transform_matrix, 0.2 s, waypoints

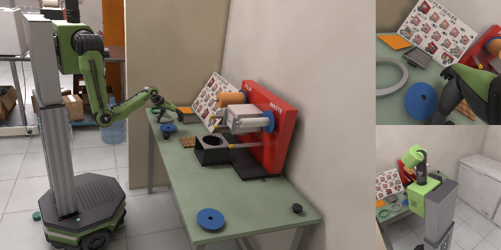R 479 -239 72, 9 0 -100, 96 -27 8, 96, tips 15 -20 119, 21 114 120, 4 114 121, -12 115 117. Base. Camera -283 -1483 775, 52 73 -44, 83 -55 8
matrix: 0.269 0.959 0.085 0.479 0.963 -0.269 -0.005 -0.239 0.018 0.083 -0.996 0.072; gripper: 0.096; thumb: 0.015 -0.020 0.119; index: 0.021 0.114 0.120; middle: 0.004 0.114 0.121; ring: -0.012 0.115 0.117
base: 0.000 0.000 0.000

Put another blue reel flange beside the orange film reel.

matrix: 0.248 0.965 0.083 0.482 0.968 -0.249 0.011 -0.227 0.031 0.078 -0.997 0.058; index: 0.021 0.113 0.120
